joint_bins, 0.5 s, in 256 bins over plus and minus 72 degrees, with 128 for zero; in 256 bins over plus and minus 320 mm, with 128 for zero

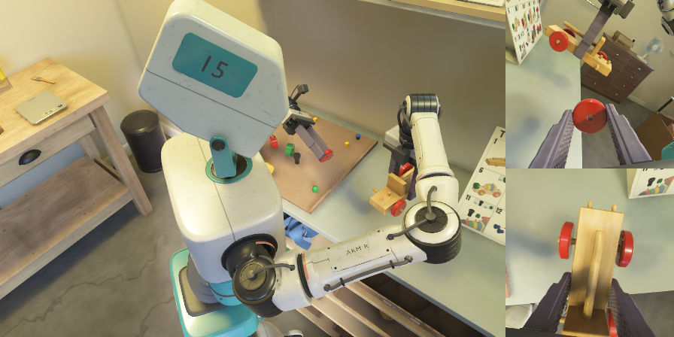R joints 107 15 -92 77 -75 96 48, 498 -49 203, 1 0 -100, 26 -97 0, 52. L joints 63 90 -75 124 -23 42 -42, 376 157 200, 20 -93 -30, -67 -36 65, 46. Torso joints 316. Base. Camera -5 -581 987, 15 69 -70, 94 -32 -12

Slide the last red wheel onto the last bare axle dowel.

128 128 128 128 128 128 128 83 111 88 132 124 153 94 95 71 128 128 128 128
